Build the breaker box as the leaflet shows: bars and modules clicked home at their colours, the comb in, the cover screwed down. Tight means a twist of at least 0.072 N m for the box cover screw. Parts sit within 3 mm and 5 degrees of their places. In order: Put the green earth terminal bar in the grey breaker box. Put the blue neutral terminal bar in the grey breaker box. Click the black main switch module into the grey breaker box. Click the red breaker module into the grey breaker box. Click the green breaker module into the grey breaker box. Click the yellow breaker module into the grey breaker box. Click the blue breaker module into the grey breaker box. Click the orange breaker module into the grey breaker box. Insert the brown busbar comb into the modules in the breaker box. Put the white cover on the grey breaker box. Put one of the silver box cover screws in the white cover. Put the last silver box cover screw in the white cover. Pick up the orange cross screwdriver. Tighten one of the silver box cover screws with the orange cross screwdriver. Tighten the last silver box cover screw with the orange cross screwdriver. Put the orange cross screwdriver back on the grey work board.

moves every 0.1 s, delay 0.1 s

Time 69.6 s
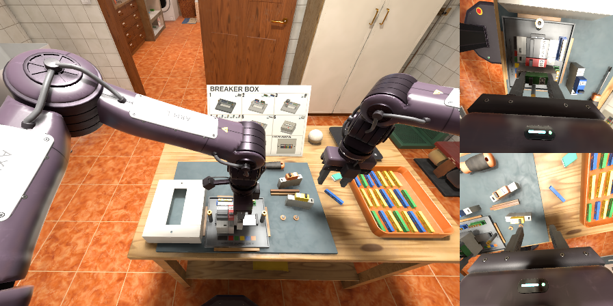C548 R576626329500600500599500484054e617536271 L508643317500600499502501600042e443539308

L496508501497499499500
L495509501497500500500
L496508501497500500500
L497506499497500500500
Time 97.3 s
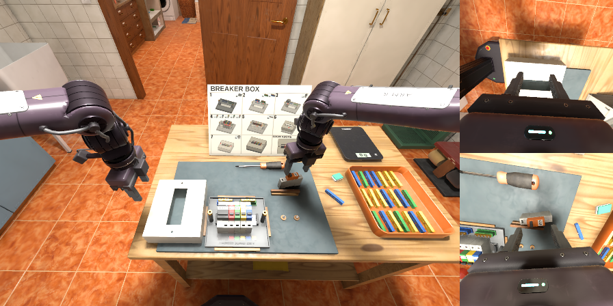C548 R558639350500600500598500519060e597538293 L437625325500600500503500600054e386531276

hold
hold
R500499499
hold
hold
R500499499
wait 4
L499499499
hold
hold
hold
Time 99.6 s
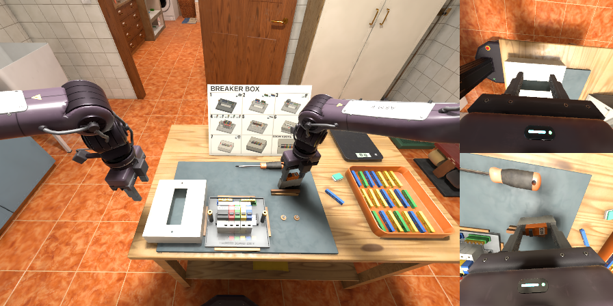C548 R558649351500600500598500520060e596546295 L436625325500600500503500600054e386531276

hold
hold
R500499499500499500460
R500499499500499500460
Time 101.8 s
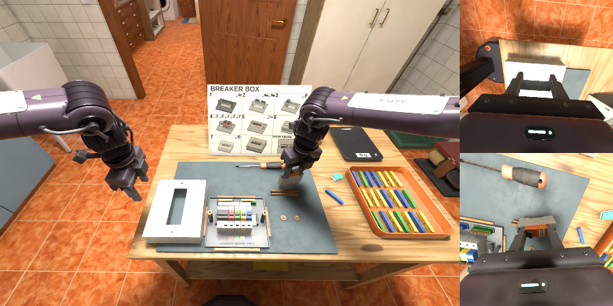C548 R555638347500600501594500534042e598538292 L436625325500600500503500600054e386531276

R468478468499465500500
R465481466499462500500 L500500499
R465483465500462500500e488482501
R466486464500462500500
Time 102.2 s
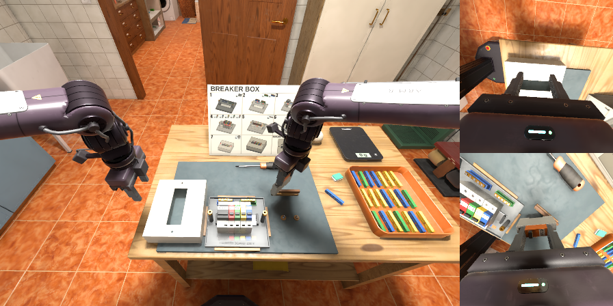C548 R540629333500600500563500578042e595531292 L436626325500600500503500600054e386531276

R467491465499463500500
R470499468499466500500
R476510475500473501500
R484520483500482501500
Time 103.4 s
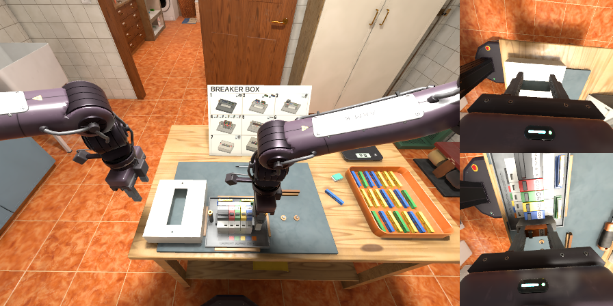C548 R523642316500600500502500600042e584534299 L436626325500600500503500600054e386531276

hold
hold
R501499500
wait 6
R499500499
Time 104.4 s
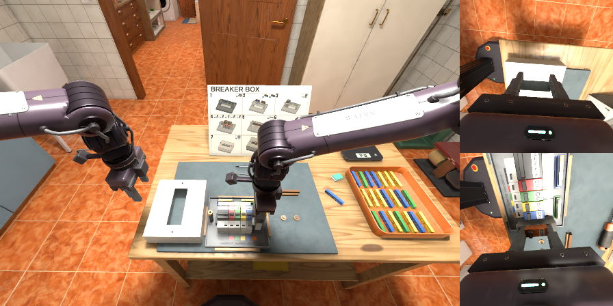C548 R523642316500600500502500600042e584534299 L436626325500600500503500600054e386531276

R496501499
R495501499
R495502499499500500500
R497505500498500500500
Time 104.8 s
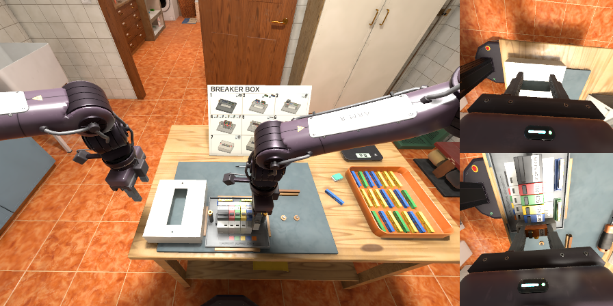C548 R521643316500600499502501600042e582535300 L436626325500600500503500600054e386531276

R500508501497500501500
R501510501496500501500
R501509501496500500500
R501505499497500500500
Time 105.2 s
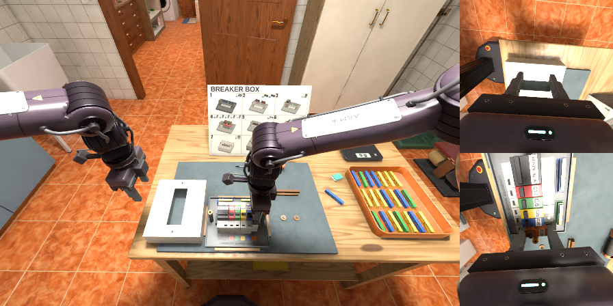C548 R521647317500600493502507600042e581538301 L436626325500600500503500600054e386531276

R501502496499500500500
R501501495503500500500
R500501495505500500500
R500503496504500500500
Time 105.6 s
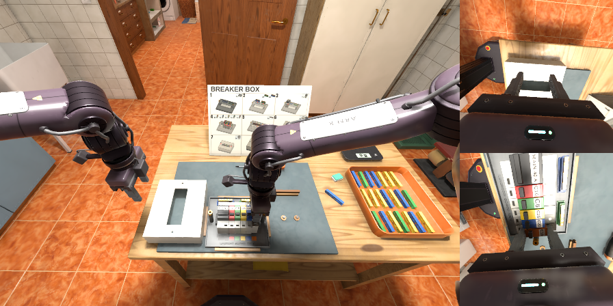C548 R521648316500600497502503600042e581538301 L436626325500600500503500600054e386531276

R501505497503500500500 L501499499
R501506498
R501508498
hold
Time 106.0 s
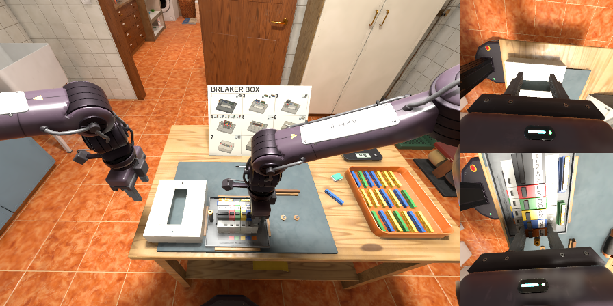C548 R521649316501600500502500600042e581539302 L436626325500600500503500600054e386531277

R501504499
R501502499
R501499499
R501498499
hold
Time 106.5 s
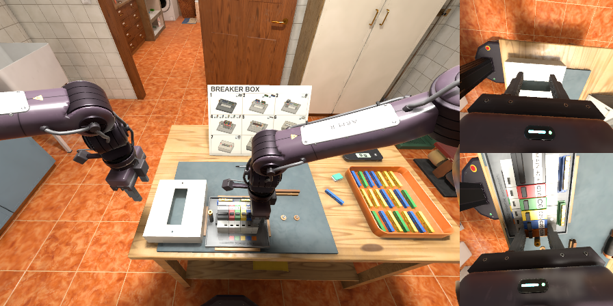C548 R521649316500600500502500600042e581539301 L436626325500600500503500600054e386531276

hold
R501498499500500500514
R501498499500500500512
hold
hold
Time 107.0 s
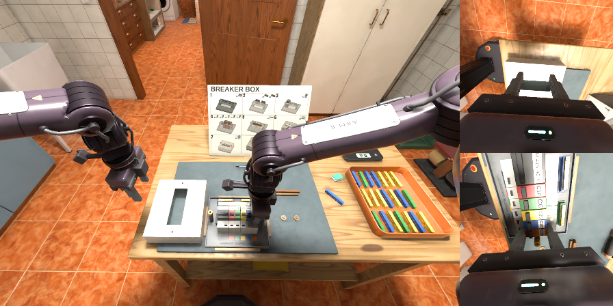C548 R521648316500600500502500600056e581538301 L436626325500600500503500600054e386531276

hold
hold
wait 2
R502493499500501500500
R503486500500503500540
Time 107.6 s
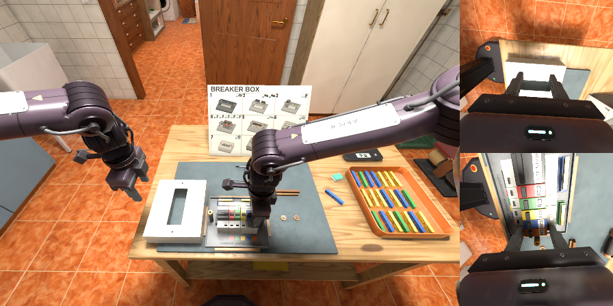C548 R521648316501600499502501600054e582538301 L436626325500600500503500600054e386531276

R508479504500510500540
R514476509500518500540
R519481514500526501540
R523491518501532500540e516500492
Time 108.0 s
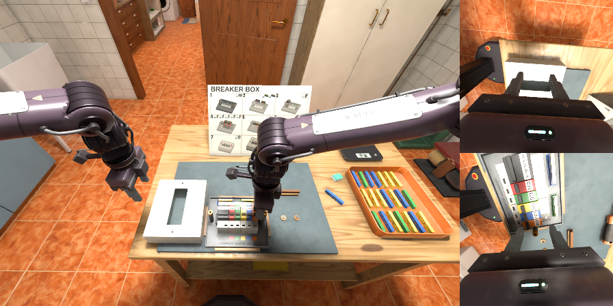C548 R526638320500600500528500596070e588535297 L436626325500600500503500600054e386531276

R525499520500535500540e514504494
R525504520500535500500
R526508520500536500500
R526511521500538500500
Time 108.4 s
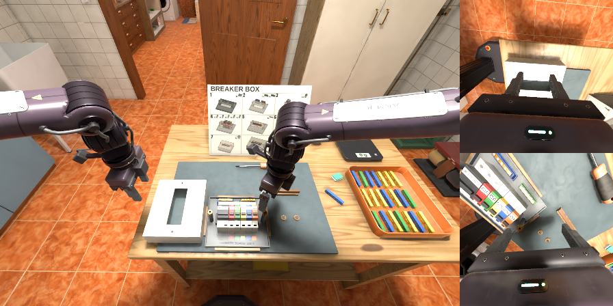C548 R536639328500600500569501573110e595538295 L436625325500600500503500600054e386531276

R527512521501539500500
R527513521501538500500
R524513519500534500500
R520513516500529500500e500510502
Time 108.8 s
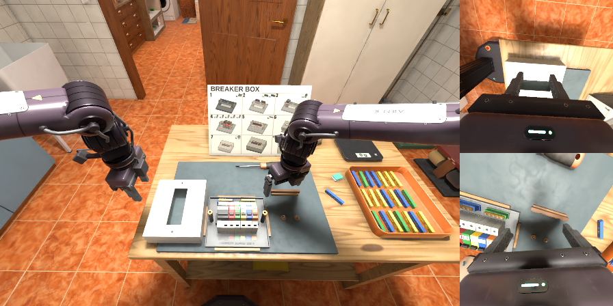C548 R548646339499600500599501516110e598544293 L436625325500600500503500600054e386531276

R513511510501519499500
R507508504501509499500
R502504500500503500500
hold
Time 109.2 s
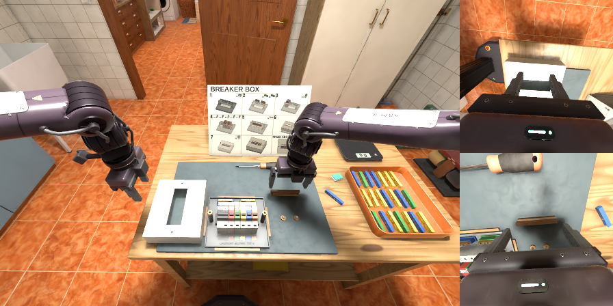C548 R552650342500600500600500497110e599547294 L436626325500600500503500600054e386531276

R500499499
hold
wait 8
R500503499
R500508499
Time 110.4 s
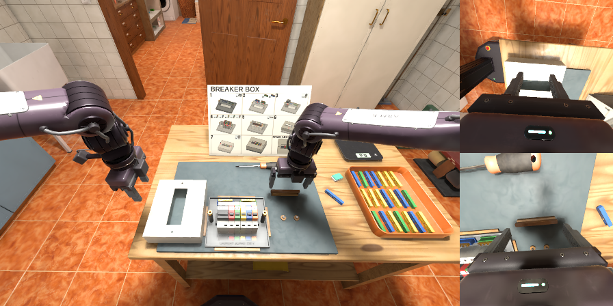C548 R552650342500600500600500497110e598547294 L436626325500600500503500600054e386531276

R500514499
R500518500
R500516500
R500510500
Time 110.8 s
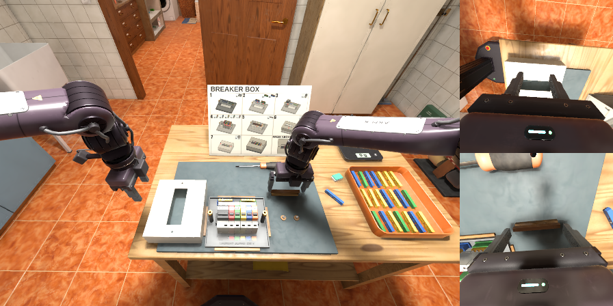C548 R552657342500600500600500497110e597551295 L436626325500600500503500600054e386531276

R500504499
hold
hold
R501499499501500500460
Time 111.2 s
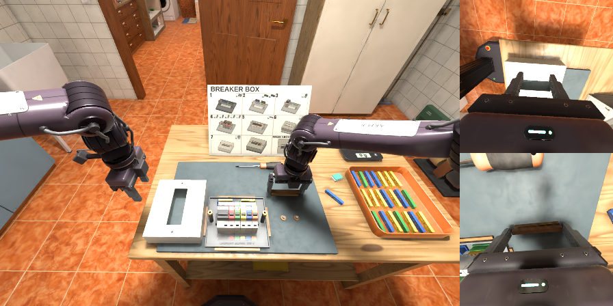C548 R552658342500600500600500497110e597551296 L436626325500600500503500600054e386531276

R501500499500500500460
R500500499500500500460
hold
R500499499500500500490
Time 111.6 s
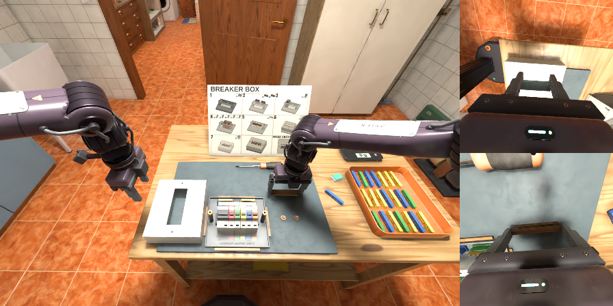C548 R552659342500600500600500497105e597551296 L436626325500600500503500600054e386531276

R501499499500500500490
R501499499500500500490
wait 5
R500497499
R500494498
R499487498
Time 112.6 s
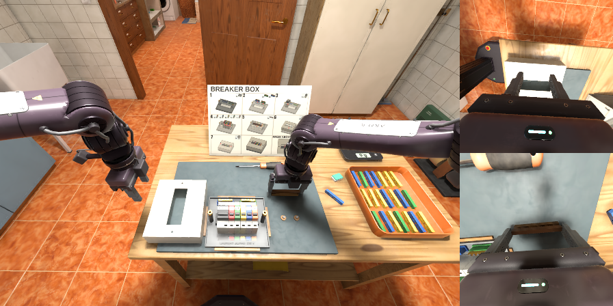C548 R552658342500600500600500498105e597551295 L436626325500600500503500600054e386531276

R497481496
R491477490
R483476484
R473479477
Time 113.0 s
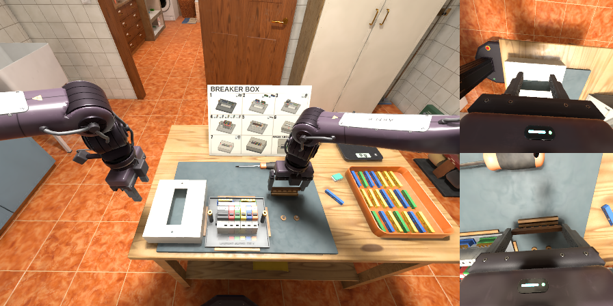C548 R547648339500600500600500497105e598547294 L436626325500600500503500600054e386531276

R467482472e490492505
R464484470e486491507
R464484470
R464485469
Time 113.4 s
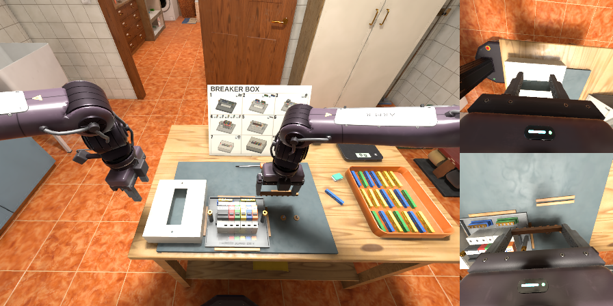C548 R532640326500600501600500497105e594543296 L436625325500600500503500600054e386531276

R464487469e476490510
R464491468e472485510
R464495469
R469502474
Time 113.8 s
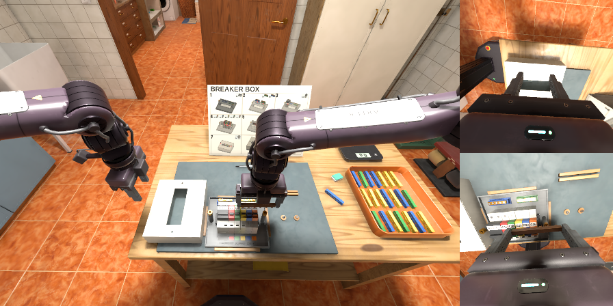C548 R516637313500600500600500497105e582539301 L436626325500600500503500600054e386531276

R477508479
R487509487
R495508494
hold
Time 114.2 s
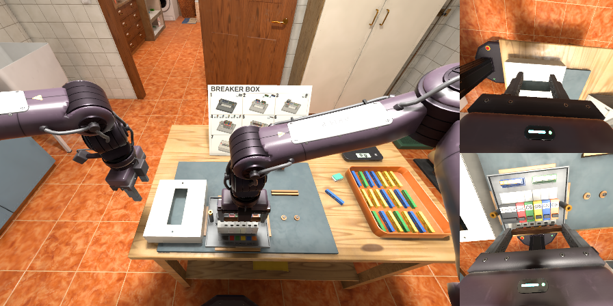C548 R509640307500600500600500497105e576541304 L437626325500600500503500600054e386531276

R501501498
hold
hold
hold
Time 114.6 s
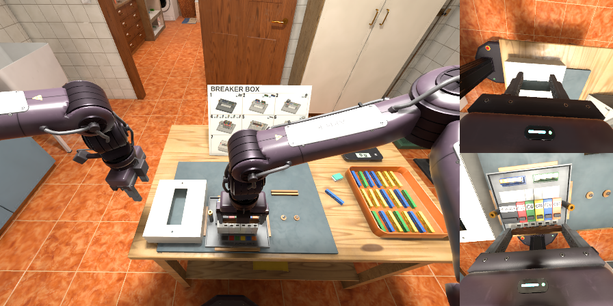C548 R509641307500600500600500497105e576542304 L436626325500600500503500600054e386531276

hold
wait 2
R501502501500499500500
R501504502499499499500
R501505502
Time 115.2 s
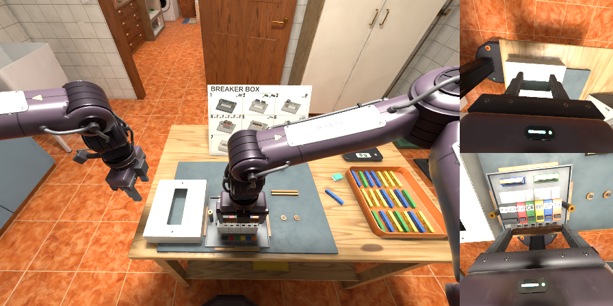C548 R509642308501600499600499498105e575542304 L436626325500600500503500600054e386531276

R502506501499500500500
R502506500
R501505499
R500505499
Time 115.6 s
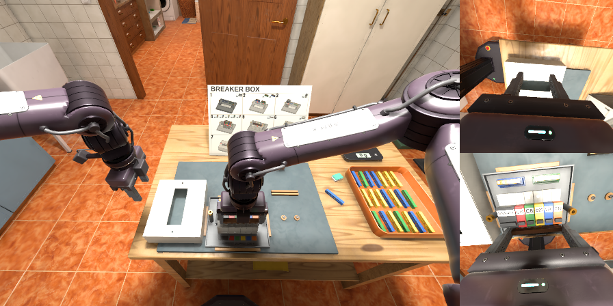C548 R509644309500600499600500498105e575544304 L436626325500600500503500600054e386531276

R501507499
R501508499
R501510499
hold
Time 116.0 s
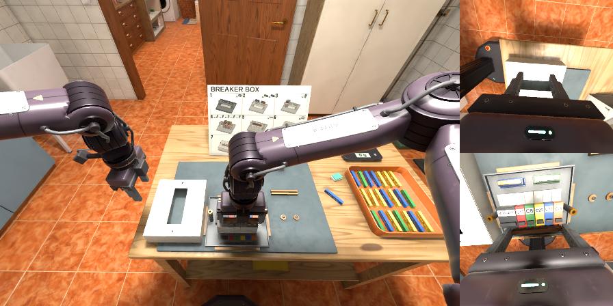C547 R509644310500600499600500498105e575544305 L436626325500600500503500600054e386531277

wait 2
R501509499
R501507499
R501504499
R501502499
R501499499
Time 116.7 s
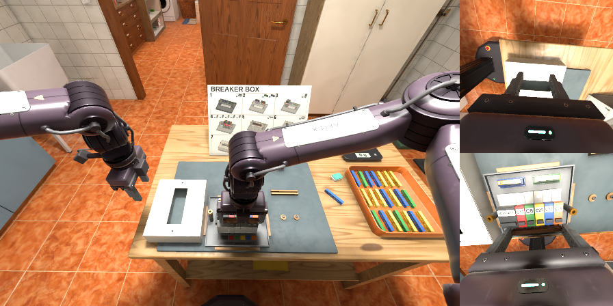C548 R509644309500600499600500499105e576544305 L436626325500600500503500600054e386531277

R501497498
R500495498
R501493498
R501493498
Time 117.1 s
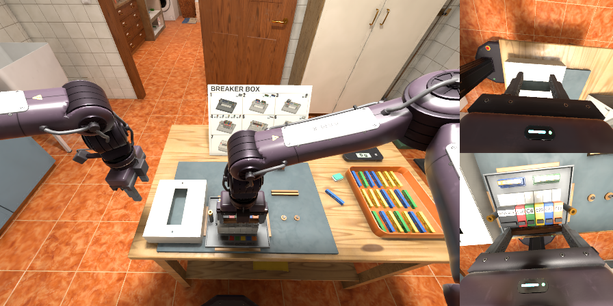C548 R509643308501600498600499498105e575543304 L436626325500600500503500600054e386531276

R501494499
R501494500
R501494500
R501494499
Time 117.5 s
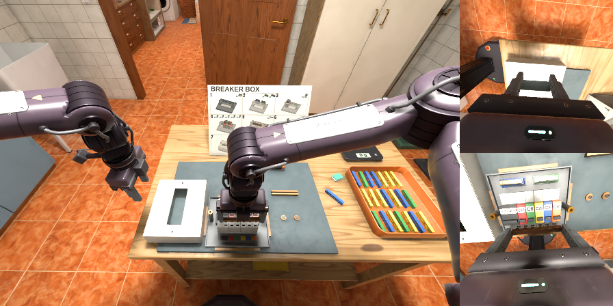C548 R509640309501600498600499498105e576542304 L436626325500600500503500600054e386531276

R501496498
hold
hold
hold
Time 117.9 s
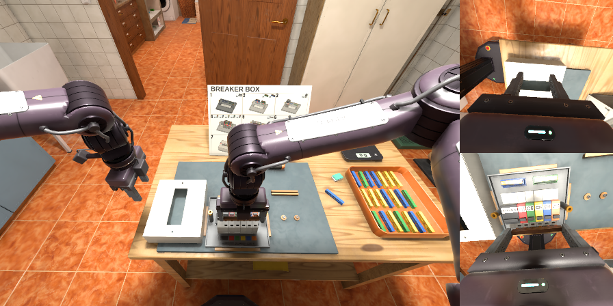C548 R509639308501600498600499498105e576541304 L436626325500600500503500600054e386531276

hold
hold
R501500499
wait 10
R501502499499500500500
R501505498497500500500e497501501
R501508498496500500500
R501509498496500500500
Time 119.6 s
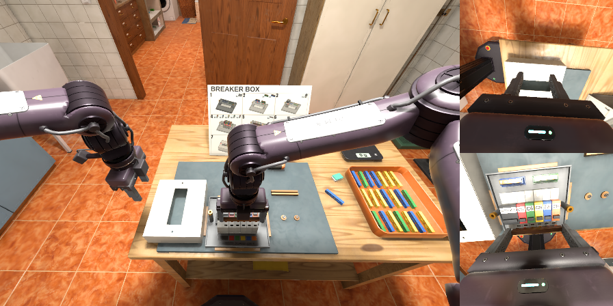C548 R509641308501600495600499499105e575542304 L436626325500600500503500600054e386531276

R502509498497500500500
R501506499498500500500
R501505499
R501505499
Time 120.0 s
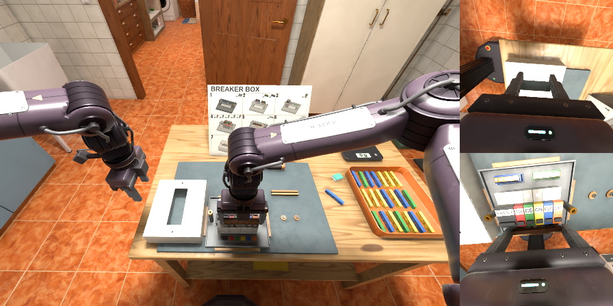C548 R509645308501600491600499499105e575544304 L436626325500600500503500600054e386531276

R501505499
R501505499
R501504500
R501503500
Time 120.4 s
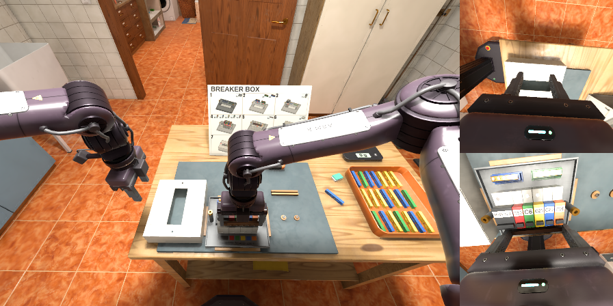C548 R509647308501600491600499498105e574546305 L436626325500600500503500600054e386531276

hold
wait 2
R501499500
R501498500501500500514
hold
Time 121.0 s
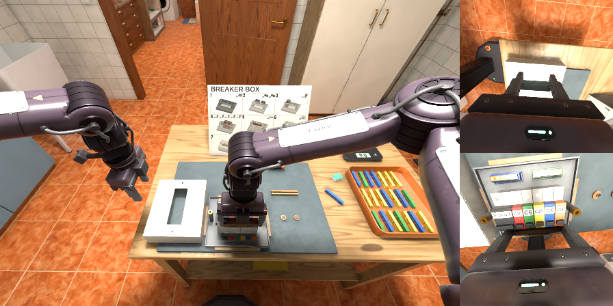C548 R509647308501600491600499498105e574546305 L436626325500600500503500600054e386531276

R501498500
hold
hold
R501499498
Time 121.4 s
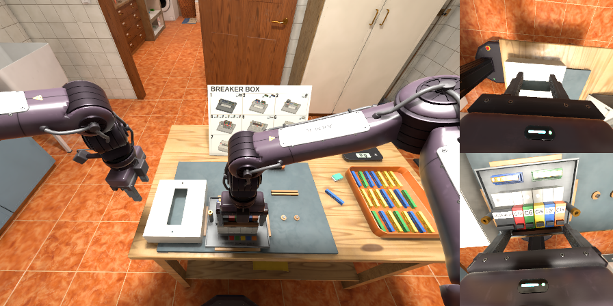C548 R509647308501600491600499498110e574546305 L436626325500600500503500600054e386531276

hold
hold
hold
R501494499 L499505499500500500540
R501487499500499500485 L497511499500500500540
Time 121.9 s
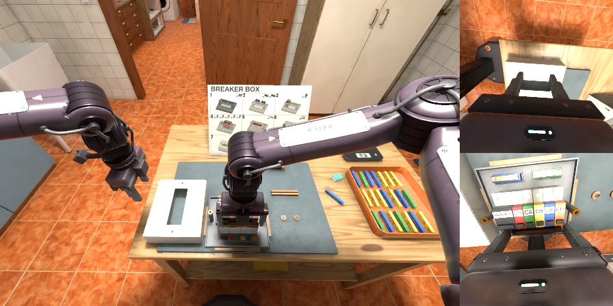C548 R509646308501600491600499498110e575545305 L436627325500600500503500600054e386532276

R499479500500497500500 L495521499500500500540
R496475502500493501500 L493529499501500500538e497519505
R492480504501485502500 L492530499e497523505
R488488506501478502500 L493527499e497523504
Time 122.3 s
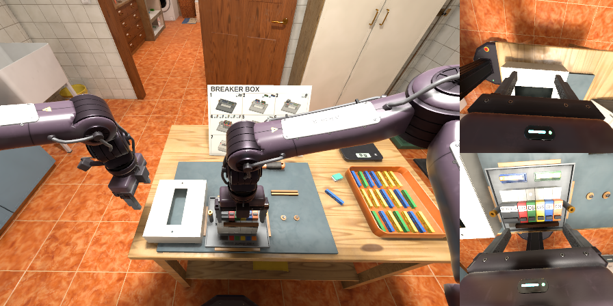C548 R507637309501600492599500511095e574540304 L433638325500600500503500600095e384539277

R485495509501473502500 L496519499e499517504
R483500510502469502500 L499511499
R482503511502467502500 L501504499
R481505511502465502500 L501500499500500501500
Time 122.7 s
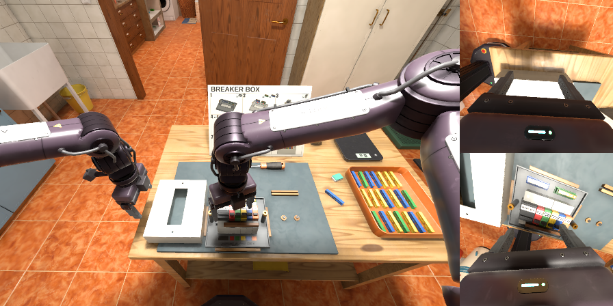C548 R501636313501600494587502549095e565537305 L432644325501600501503499600095e384544278

R481506511502464502500e474494500
R480506511502464502500e474494499
R480505511502464502500e474496498
R480506511502465502500e474496497
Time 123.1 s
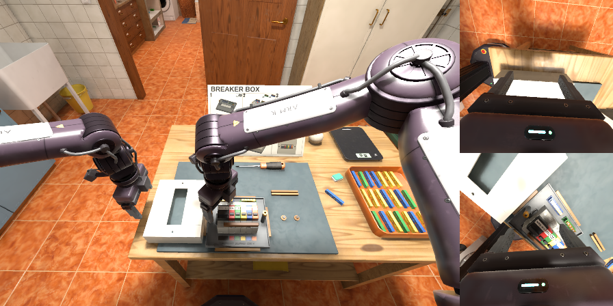C548 R490639319501600497543502590095e554534304 L432644325500600500503500600095e384543278

R483507510502469501500e477500498
R486508508502474501500e480502498
R492508504501484501500
R497506502501492501500
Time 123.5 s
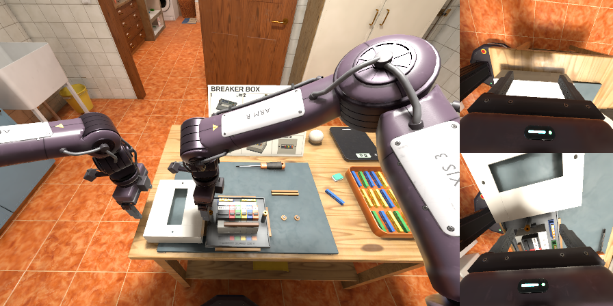C548 R484643323500600500506500600095e546534303 L432644325500600500503500600095e384543278

hold
hold
hold
hold
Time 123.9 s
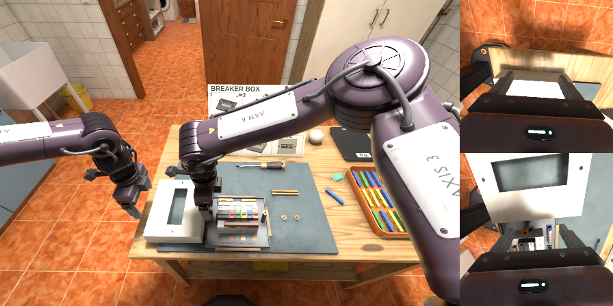C548 R484644323500600500503500600095e545534303 L432644325500600500503500600095e384543278

hold
hold
R501500499
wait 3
R501504499 L501504498
R501510499 L502510498
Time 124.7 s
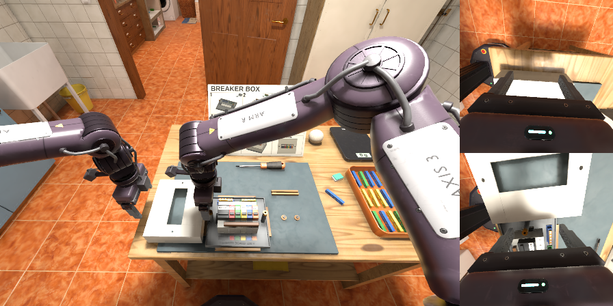C548 R484645324500600500503500600095e545535304 L432645325500600500503500600095e384543278

R501515499500499499500 L502515498
R501518499 L503518499500499500500e503514507
R501516500500499500500 L502517498e501515505
R501512499 L502512498e502512504
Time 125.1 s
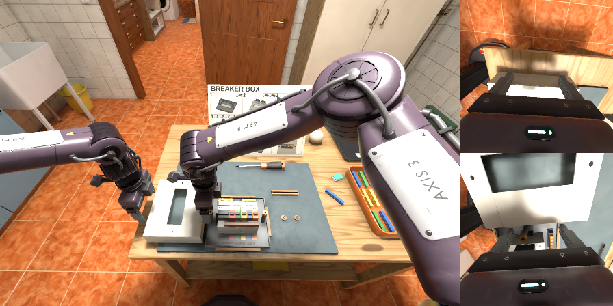C548 R484652324501600500502500600095e542540304 L433653325500600500502500600095e385549280

R499506499 L504505499e502509503
R497502499e498509501 L506500498e501507503
R495499499e498509502 L506498498
R495499499e497507501 L507500499
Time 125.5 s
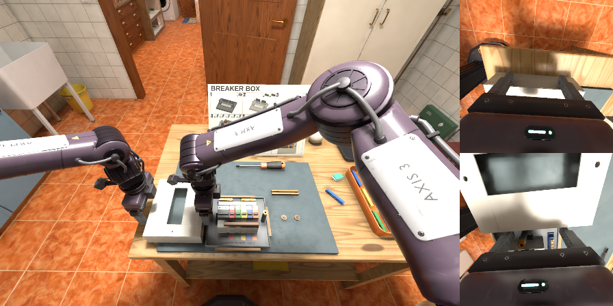C548 R482654324501600500502500600095e542543305 L435654325500600500502500600095e385551281

R495500499e495507500 L507500500
R493499499 L508500499
L509500499
hold
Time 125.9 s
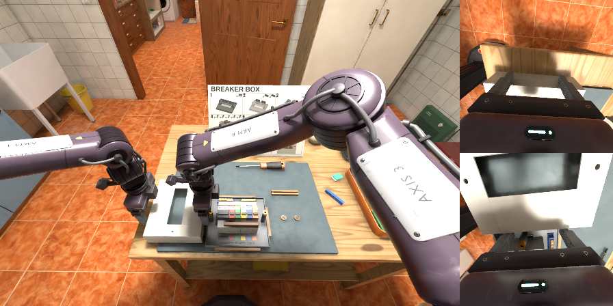C548 R482654324502600500502500600095e541544305 L435654325499600500502500600095e386551282

hold
R492495499 L509496499
R492489499 L509490499
R492478498 L509479499
R492470497 L509470499
